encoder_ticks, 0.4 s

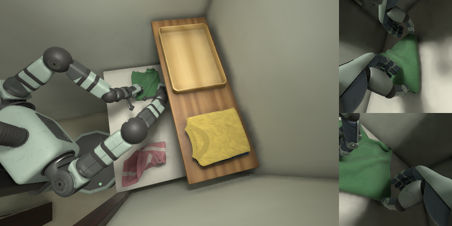R joints 118 12 17 80 -8 -6 -40, 644 -117 53, 9 7 -99, 81 57 12, 36, tips 13 15 104, 18 64 105, 3 63 105, -11 64 102. L joints 121 -14 47 93 54 13 19, 535 -38 52, 11 2 -99, -99 -5 -11, 36, tips 12 -15 104, 18 -64 105, 3 -64 105, -11 -64 102. Torso joints 622. Base. Camera 301 -398 965, 30 15 -94, 69 -72 10
3395,2188,2240,2957,1952,1979,1588,36,13,15,104,18,64,105,3,63,105,-11,64,102,3423,1889,2586,3108,2660,2200,2266,36,12,-15,104,18,-64,105,3,-64,105,-11,-64,102,622,0,0,2048

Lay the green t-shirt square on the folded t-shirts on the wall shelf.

3394,2186,2242,2956,1954,1980,1590,35,13,15,104,18,64,105,3,63,105,-11,65,102,3423,1891,2585,3110,2659,2201,2266,36,13,-15,104,18,-64,105,3,-63,105,-10,-64,102,622,0,0,2048
